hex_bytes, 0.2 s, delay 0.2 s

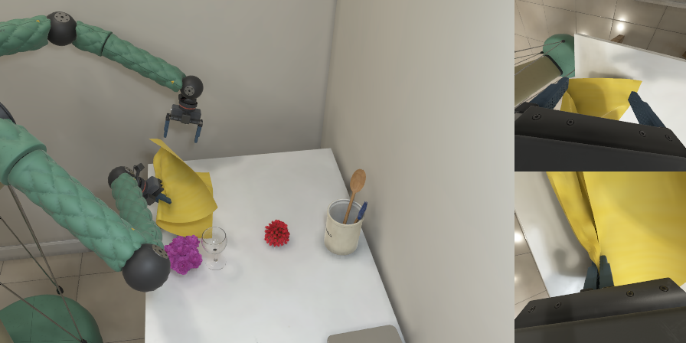R -314 1337 1304, 59 76 27, 75 -64 16, 2. L -290 1282 1603, -25 94 -24, 96 27 7, 110. Camera 1446, 0 67 74, 100 -1 0

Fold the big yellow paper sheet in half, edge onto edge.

8058047F780B7F87FEFFF7F47FE801800800800011
